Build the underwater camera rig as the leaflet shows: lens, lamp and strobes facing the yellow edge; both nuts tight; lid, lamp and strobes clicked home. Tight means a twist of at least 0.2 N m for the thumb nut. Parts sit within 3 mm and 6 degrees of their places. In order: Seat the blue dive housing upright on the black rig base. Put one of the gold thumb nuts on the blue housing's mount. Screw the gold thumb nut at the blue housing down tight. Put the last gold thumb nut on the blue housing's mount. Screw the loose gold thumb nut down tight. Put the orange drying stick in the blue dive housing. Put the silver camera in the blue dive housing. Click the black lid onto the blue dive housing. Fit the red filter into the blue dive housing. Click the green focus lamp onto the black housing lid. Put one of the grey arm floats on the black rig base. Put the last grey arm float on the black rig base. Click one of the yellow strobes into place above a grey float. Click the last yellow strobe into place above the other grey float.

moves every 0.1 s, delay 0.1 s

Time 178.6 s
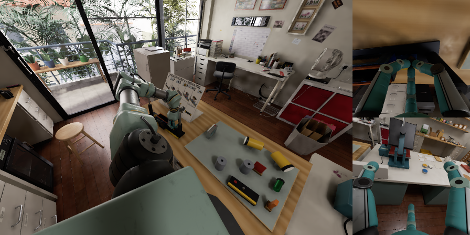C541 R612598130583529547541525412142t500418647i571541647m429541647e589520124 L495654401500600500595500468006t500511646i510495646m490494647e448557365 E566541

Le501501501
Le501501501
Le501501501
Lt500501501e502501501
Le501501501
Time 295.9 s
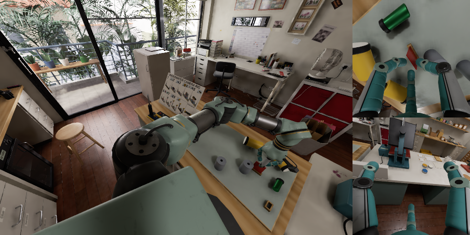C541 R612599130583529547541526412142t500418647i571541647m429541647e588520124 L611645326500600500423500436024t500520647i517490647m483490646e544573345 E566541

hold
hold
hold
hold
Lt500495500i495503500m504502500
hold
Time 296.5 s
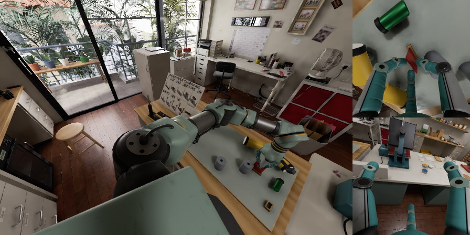C541 R612599130583529547541525412142t500418647i571541647m429541647e588520124 L611648326500600500423500436024t500520647i517490647m483490646e544575344 E566541

Lt500495500i495503500m504502500
Lt500495500i495503499m504503500
Lt500495500i495503500m504503500
Lt500495500i495503500m504503500
Lt500495500i496503500m504502500
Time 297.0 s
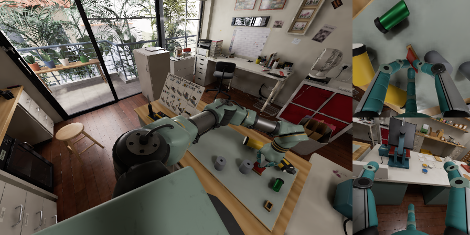C541 R612599130583529547541526412142t500418647i571541647m429541647e588520124 L611648326499600500423500436008t500512647i510494647m489494647e544575344 E566541

Lt500500499i500500499m504502500
Lt500501499m505503500
Lm505504499
Lt500496499i496503498m503502498
Lt500490496i489507495m508505494
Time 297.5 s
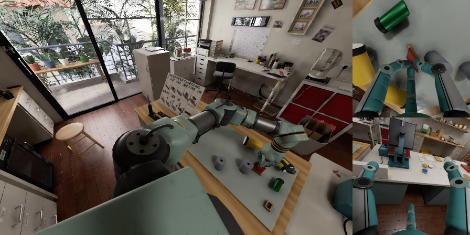C541 R612599130583529547541526412142t500418647i571541647m429541647e588520124 L611648326499600500423500436005t500513647i509494646m494496647e544575344 E566541

Lt500485492i483510489m514509489
Lt500484491i483511488m517511487
Lt500485492i483510488m517511487
hold
L499492500
L499481501
L496472504500497500500
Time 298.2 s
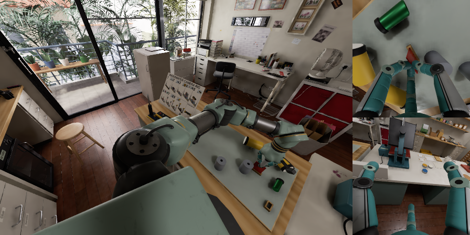C541 R612599130583529547541526412142t500418647i571541647m429541647e588520124 L611648326499600500423500436000t500510646i506496645m494496646e544575344 E566541

L491469509500490500500e493487510
L486475514500483500500
L482482517500478499500
L481489519500476499500
L480493519500475500500
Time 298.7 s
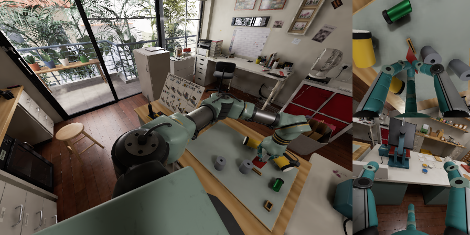C541 R612599130583529547541526412142t500418647i571541647m429541647e588520124 L608638330500600500433500426000t500510646i506496645m494496646e540570349 E566541

L481494519500475500500
L481494519500475500500
L481494520500475500500
L480494520500475500500
L480495520500475500500
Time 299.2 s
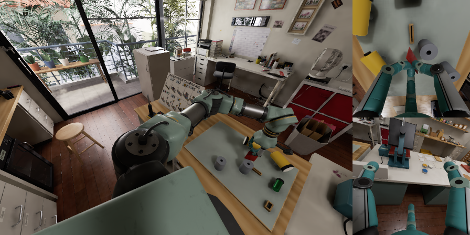C541 R612599130583529547541526412142t500418647i571541647m429541647e588520124 L601636337500600500463500407000t500510646i506496645m494496646e533570355 E566541

L480495519501475500500
L480495519500475500500
L481494520500475500500
L481494520500475500500
L481494520501475500500e482504508
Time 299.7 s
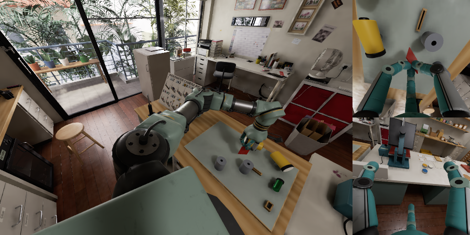C541 R612599130583529547541526412142t500418647i571541647m429541647e588520124 L593634345500600500498500400000t500510646i506496645m494496646e524570360 E566541

L480494519501475500500
L480494519500475500500
L480494519500475499500
L481494520500475499500
L481494519500475499500
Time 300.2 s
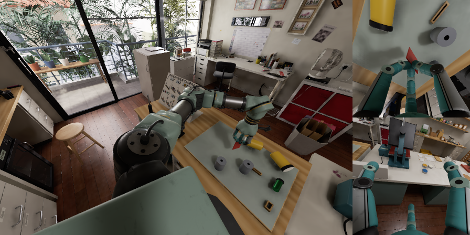C541 R612599130583529547541525412142t500418647i571541647m429541647e588520124 L586632353500600501533501406000t500510646i506496645m494496646e516571363 E566541

L481495519500475500500
L481494519500475500500
L480494520500475500500
L480494520500475500500
L480494519500475500500
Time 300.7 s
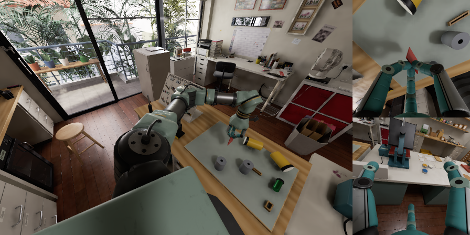C541 R612599130583529547541525412142t500418647i571541647m429541647e588520124 L578630361500600501564501423000t500510646i506496645m494496646e508571366 E566541

L481495519500475500500
L481494519501475500500
L481494519501475500500
L481494519500475499500
L481494519500475499500
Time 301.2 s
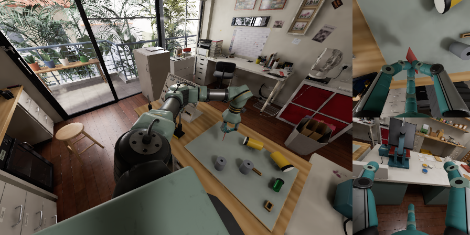C541 R612599130583529547541525412142t500418647i571541647m429541647e588520124 L571628368500600501587501450000t500510646i506496645m494496646e501571368 E566541

L481495519500475499500
L481494519500475500500
L481494519500476500500
L480494519500475500500
L480494519500475500500
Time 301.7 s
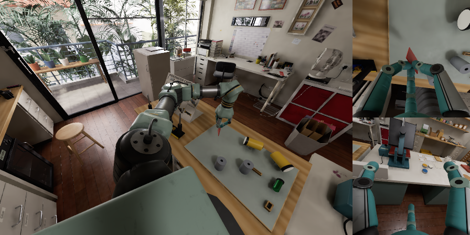C541 R612599130583529547541525412142t500418647i571541647m429541647e589520124 L564626376500600501599500484000t500510646i506496645m494496646e494570370 E566541

L480494519500475500500
L481494519500475499500
L481494519500475499500
L481495518500475499500
L481494518500475500500
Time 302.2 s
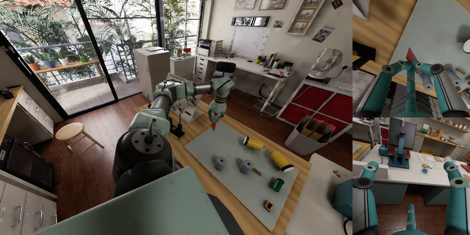C541 R612599130583529547541525412142t500418647i571541647m429541647e589520124 L556624384500600501598499519000t500510646i506496645m494496646e487569371 E566541

L481494518500475500500e490502500
L481494519500475500500
L481494519501475500500
L481494519501475500500
L481494519500475500500
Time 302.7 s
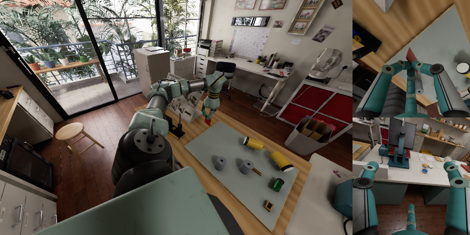C541 R612598130583529547541525412142t500418647i571541647m429541647e589520124 L549622392500600501585499552000t500510646i506496645m494496646e482569371 E566541

L481494519500475499500
L481494518500475499500
L481494518500475499500
L481494518500475500500
L481494519500475500500
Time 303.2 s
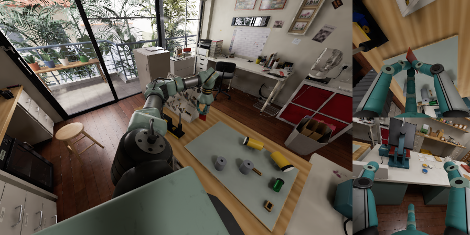C541 R612598130583529547541525412142t500418647i571541647m429541647e589520124 L541620400501600501562498579000t500510646i506496645m494496646e477567371 E566541

L481494518500476500500
L481494518500475499500
L481494518500475499500
L481494518500475499500
L481495518500475500500
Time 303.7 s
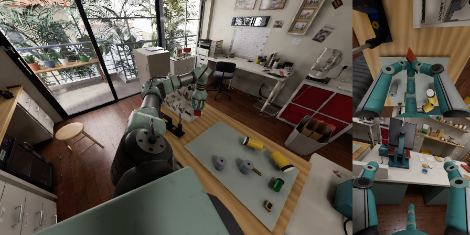C541 R612598130583529547541525412142t500418647i571541647m429541647e589520124 L534618407501600501531498595000t500510646i506496645m494496646e473566371 E566541

L480495517500475500500
L480495516500475500500
L478495513500475500500
L478495510500475500500
L477496507500475499500
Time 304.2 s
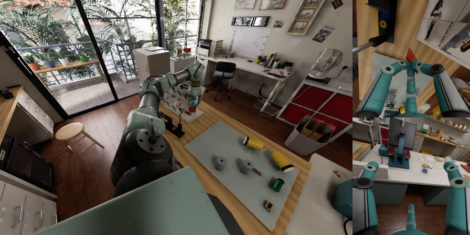C541 R612598130583529547541525412142t500418647i571541647m429541647e589520124 L526617415501600501495499600000t500510646i506496645m494496646e471565370 E566541

L476497504501475499500
L475498501500475499500
L474498498500476500500
L473498496500475500500
L473498495500475500500
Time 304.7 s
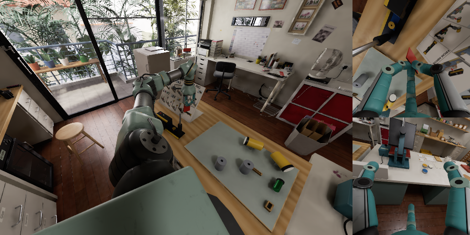C541 R612598130583529547541525412142t500418647i571541647m429541647e589520124 L517616416501600502461499592000t500510646i506496645m494496646e464563369 E566541

L473498494500475499500
L473498494500475499500
L472498494500475499500
L472499494499475499500
L473499494499475499500
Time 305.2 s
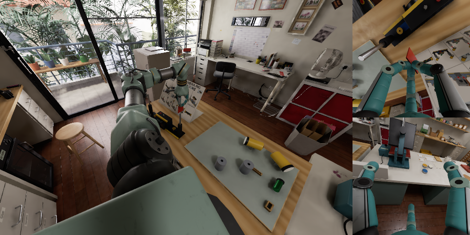C541 R612598130583529547541525412142t500418647i571541647m429541647e589520124 L506616415501600502431499573000t500510646i506496645m494496646e453556367 E566541

L473499494499475499500
L473499494500475500500
L472499494500475500500
L477498495500480500500
L485498497500487499500
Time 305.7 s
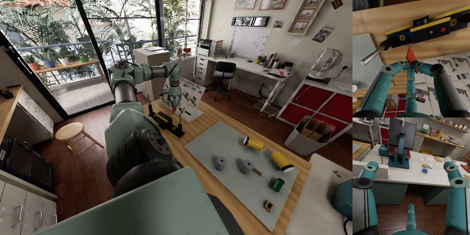C541 R612598130583529547541525412142t500418647i571541647m429541647e589520124 L496616413501600502410500544000t500510646i506496645m494496646e445547363 E566541

hold
hold
L499499499
hold
L497499498500499500500
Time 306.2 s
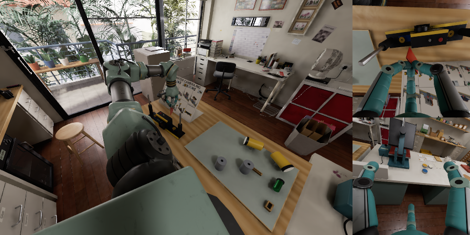C541 R612598130583529547541525412142t500418647i571541647m429541647e589520124 L492616412502600502406501534000t500510646i506496645m494496646e442544362 E566541

L490498497500492500500
L482498496500484500500
L476498495500478500500
L474499495500476499500
L473499494499475499500
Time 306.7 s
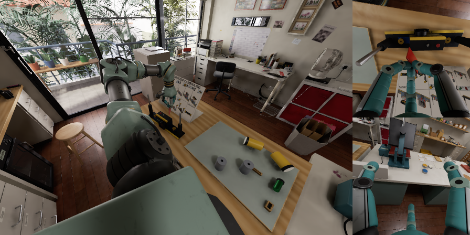C541 R612598130583529547541525412142t500418647i571541647m429541647e589520124 L488616411502600502402501521000t500510646i506496645m494496646e440542360 E566541

L473499494499475499500e485493490
L475500495499475499500
L476502495500475499500
L479505496500475500500
L482508496500475500500
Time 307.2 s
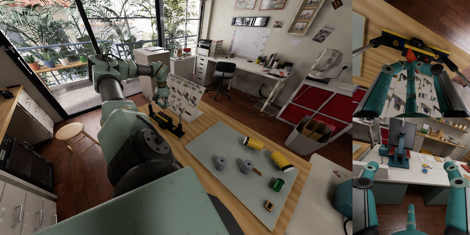C541 R612598130583529547541525412142t500418647i571541647m429541647e589520124 L478616410502600502401503485000t500510646i506496645m494496646e434538356 E566541

L486512497500475500500
L489514497500475499500
L493518497500475499500
L495521498500476499500
L497522499500477499500
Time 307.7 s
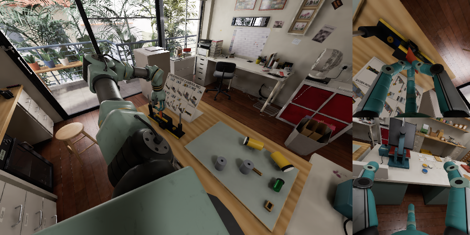C541 R612598130583529547541525412142t500418647i571541647m429541647e589520124 L472621408502600503413503452000t500510646i506496645m494496646e431538354 E566541

L498521499499478499500
L499517499500482499500
L500514499500486500500
L500508499500492500500
hold
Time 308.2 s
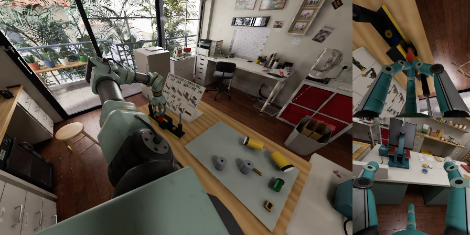C541 R612598130583529547541525412142t500418647i571541647m429541647e589520124 L472630408503600503430504429000t500510646i506496645m494496646e433541356 E566541

hold
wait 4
L500498498
hold
hold
hold
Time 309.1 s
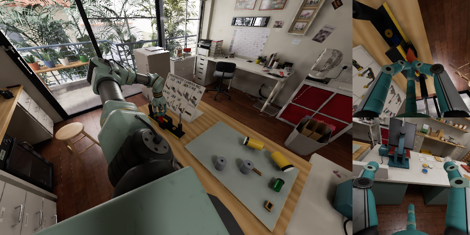C541 R612598130583529547541525412142t500418647i571541647m429541647e589520124 L472631408502600503433503426000t500510646i506496645m494496646e433541356 E566541

L499499499
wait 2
L498503499501500498500
L498507499501501497500
L497510499501501497500
L498510499
L499510499
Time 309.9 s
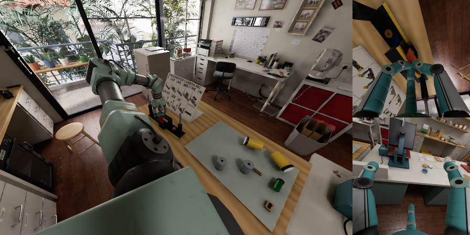C541 R612598130583529547541525412142t500418647i571541647m429541647e589520124 L472633408505600503432506427000t500510646i506496645m494496646e432542356 E566541

L500510499
L500510499
L499510499
hold
L499503499
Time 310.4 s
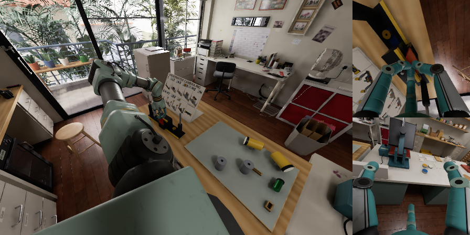C541 R612598130583529547541525412142t500418647i571541647m429541647e589520124 L472638408505600503432506427000t500510646i506496645m494496646e433543357 E566541

hold
hold
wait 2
L499504499
L499509499
L499513499
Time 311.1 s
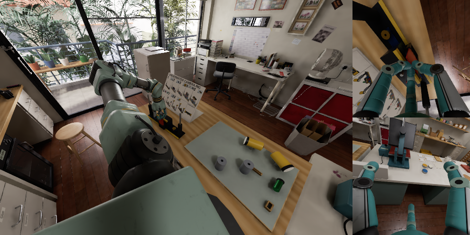C541 R612598130583529547541525412142t500418647i571541647m429541647e589520124 L472639408505600504432506427000t500509646i506496645m494496646e434544357 E566541

L499513500
L499509500
hold
hold
hold
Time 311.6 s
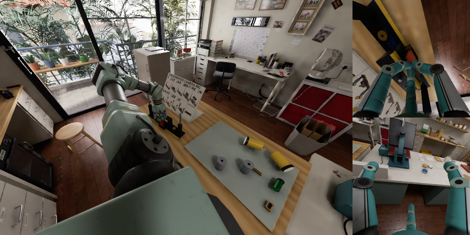C541 R612598130583529547541525412142t500418647i571541647m429541647e589520124 L471644408505600503432506427000t500509646i506496645m495496646e435546358 E566541

hold
Lt500493497i491505495m509505495
Lt500501500i499500500m501500500
Lt500501500i501499500m499499500
Lt500502500i502499500m498499500
Lt500503499i503499499m497499499
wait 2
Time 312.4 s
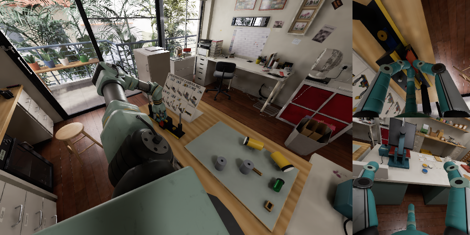C541 R612598130583529547541525412142t500418647i571541647m429541647e589520124 L471644408505600504432506427006t500513646i508494645m492494646e435546358 E566541

L500499499t500499500
L500495499t500499501i502499501m498499501e497504499
L499489499499500500500t500500501i502499501m497499501e497499498
L498485498498500502500e497499498
L497486496497499504500i502500501
L498490496497499505500
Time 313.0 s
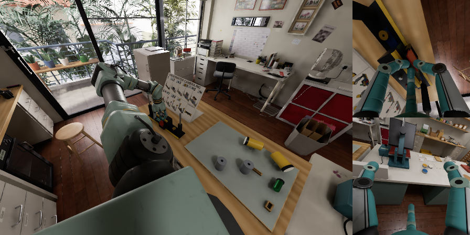C541 R612598130583529547541525412142t500418647i571541647m429541647e589520124 L471641408505600503432505427010t500514647i511493646m489493646e434545357 E566541

hold
hold
L499499499500500501500
Lt500495500i496502500m504503500
hold
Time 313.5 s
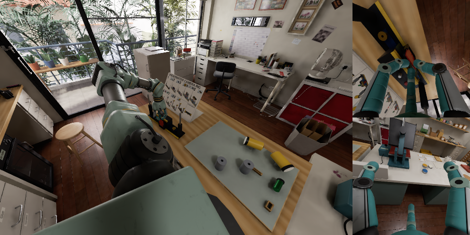C541 R612598130583529547541525412142t500418647i571541647m429541647e589520124 L471639407500600500433500426012t500514647i512493646m488493647e435545358 E566541

Lt500495500i496502500m504503500
Lt500495500i496503500m505503500
Lt500495500i496503500m505502500
Li495503500m505502500
L499501499t500495498i494503497m506504497
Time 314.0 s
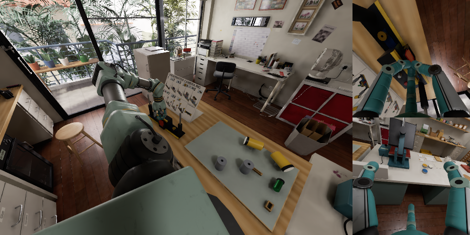C541 R612598130583529547541525412142t500418647i571541647m429541647e589520124 L471639407500600500432500426000t500508647i508496647m493496648e435545358 E566541

L499504499t500494497i493504496m507504496
L499508499i494504496
L499510499t500494497i494504496m507504496
L499511499
L499511499
